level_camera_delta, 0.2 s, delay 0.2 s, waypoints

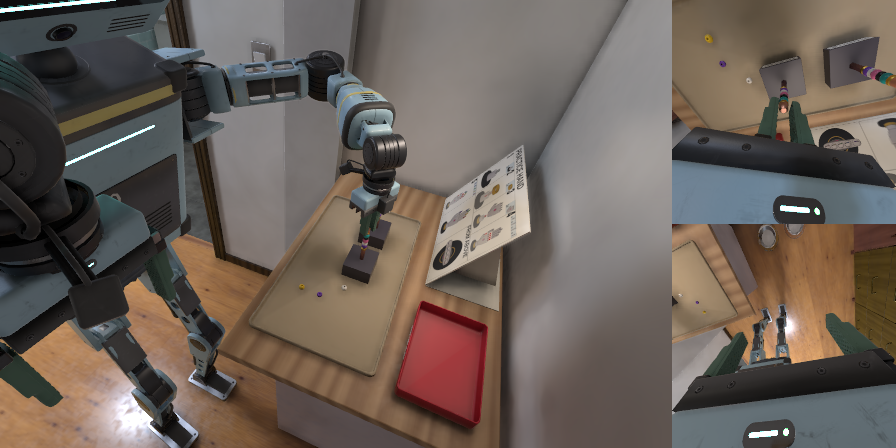R -181 308 170, 0 100 0, -46 0 -89, 110. L 131 552 613, 0 100 0, 75 0 66, 17. Base. Camera 710, 6 66 74, 100 -9 0

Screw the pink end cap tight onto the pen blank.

R500500500500500500500 L500499500500390500504 B500500500
